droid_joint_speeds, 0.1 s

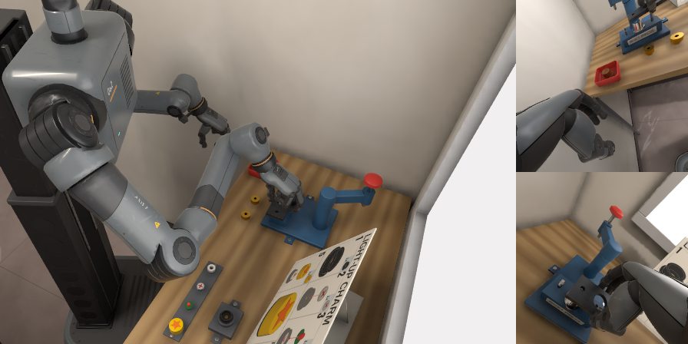R joints 37 30 -65 108 9 -99 97, 521 -41 93, 0 0 -100, 90 -43 0, 43, tips 16 16 124, 26 76 124, 6 76 124, -13 42 57. L joints -42 12 -20 141 -8 -67 15, 314 237 44, -10 -1 -99, -99 -5 11, 40, tips 17 -18 123, 26 -75 124, 6 -75 125, -13 -40 67. Torso joints 727. Base. Camera 385 -759 932, 6 70 -71, 100 -2 6

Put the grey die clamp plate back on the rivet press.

[0.10, -0.21, -0.05, -0.29, 0.00, 0.06, 0.03, 0.70, 0.000, 0.000, 0.000, 0.000, 0.000, 0.000, 0.000, 0.000, 0.000, 0.000, 0.000, 0.000, -0.01, 0.00, -0.01, 0.01, -0.02, 0.00, 0.00, 0.58, 0.000, 0.000, 0.000, 0.000, 0.000, 0.000, 0.000, 0.000, 0.000, 0.000, 0.000, 0.000, -0.001, 0.000, 0.000, 0.00]
